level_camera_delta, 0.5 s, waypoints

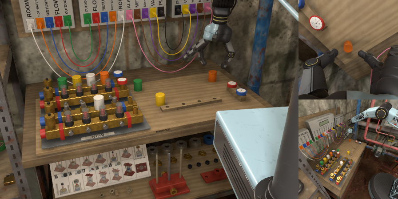R 270 531 1298, -5 100 1, -92 -5 38, 60, tips 0 -43 176, 30 123 159, 0 41 178, -30 125 157. Camera 630, -1 48 88, 100 2 0

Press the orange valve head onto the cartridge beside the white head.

R500508500501501499497t500503500i500502498m500497500r500500500
